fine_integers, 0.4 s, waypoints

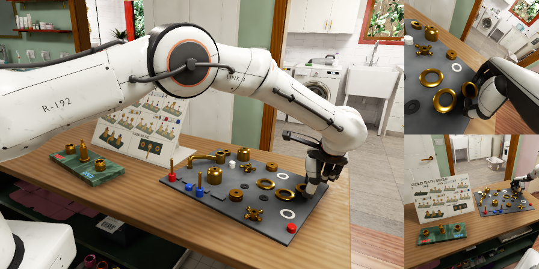R 532 -646 17, 5 9 -100, 94 -34 1, 34, tips 22 28 161, 22 105 163, 9 62 105, -14 57 94, -31 55 84. Base. Camera -191 -369 464, 93 6 -36, 8 -100 2
53228,-64570,1699,-25329,-17773,-1374,3399,2182,2800,16150,2177,10491,16324,882,6166,10544,-1416,5741,9394,-3070,5495,8421,0,0,0

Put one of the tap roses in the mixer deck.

53174,-64503,1612,-25324,-17786,-1393,3045,2251,3128,15662,2277,10191,15724,881,6182,10507,-1422,5750,9413,-3035,5493,8419,-21,-1,0
